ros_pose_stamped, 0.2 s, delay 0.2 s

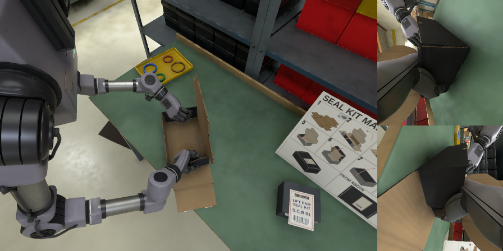R 337 -140 25, 73 -8 -68, 10 100 -1, 0, tips 13 38 124, 21 51 124, 5 52 124, -11 52 121, -29 51 110. L 357 98 32, 71 -3 -70, 6 100 1, 5, tips 12 -37 122, 21 -57 124, 5 -58 124, -12 -58 121, -30 -57 109. Base. Camera 275 -452 841, 8 52 -85, 96 -26 -6
right_pose: {position: {x: 0.3365, y: -0.1401, z: 0.0246}, orientation: {x: 0.043, y: 0.916, z: -0.023, w: 0.399}}
right_gripper: {position: 0.0000}
right_thumb: {thumb_x: 0.0127, thumb_y: 0.0383, thumb_z: 0.1236}
right_index: {index_x: 0.0208, index_y: 0.0513, index_z: 0.1242}
right_middle: {middle_x: 0.0050, middle_y: 0.0520, middle_z: 0.1242}
right_ring: {ring_x: -0.0112, ring_y: 0.0524, ring_z: 0.1212}
right_little: {little_x: -0.0289, little_y: 0.0512, little_z: 0.1098}
left_pose: {position: {x: 0.3566, y: 0.0981, z: 0.0315}, orientation: {x: 0.028, y: 0.923, z: -0.006, w: 0.385}}
left_gripper: {position: 0.0050}
left_thumb: {thumb_x: 0.0124, thumb_y: -0.0373, thumb_z: 0.1225}
left_index: {index_x: 0.0213, index_y: -0.0567, index_z: 0.1236}
left_middle: {middle_x: 0.0050, middle_y: -0.0579, middle_z: 0.1236}
left_ring: {ring_x: -0.0117, ring_y: -0.0575, ring_z: 0.1209}
left_little: {little_x: -0.0302, little_y: -0.0572, little_z: 0.1091}
base: {forward: 0.0000, left: 0.0000, turn_left: 0.000}

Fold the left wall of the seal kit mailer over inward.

right_pose: {position: {x: 0.3360, y: -0.1393, z: 0.0187}, orientation: {x: 0.043, y: 0.913, z: -0.020, w: 0.405}}
right_thumb: {thumb_x: 0.0167, thumb_y: 0.0521, thumb_z: 0.1191}
right_index: {index_x: 0.0199, index_y: 0.0460, index_z: 0.1221}
right_middle: {middle_x: 0.0050, middle_y: 0.0482, middle_z: 0.1226}
right_ring: {ring_x: -0.0113, ring_y: 0.0515, ring_z: 0.1213}
right_little: {little_x: -0.0285, little_y: 0.0480, little_z: 0.1087}
left_pose: {position: {x: 0.3563, y: 0.1004, z: 0.0164}, orientation: {x: 0.044, y: 0.916, z: -0.021, w: 0.397}}
left_gripper: {position: 0.0000}
left_thumb: {thumb_x: 0.0164, thumb_y: -0.0513, thumb_z: 0.1174}
left_index: {index_x: 0.0204, index_y: -0.0518, index_z: 0.1219}
left_middle: {middle_x: 0.0050, middle_y: -0.0568, middle_z: 0.1236}
left_ring: {ring_x: -0.0117, ring_y: -0.0564, ring_z: 0.1209}
left_little: {little_x: -0.0303, little_y: -0.0567, little_z: 0.1090}
base: {forward: 0.0000, left: 0.0001, turn_left: 0.000}
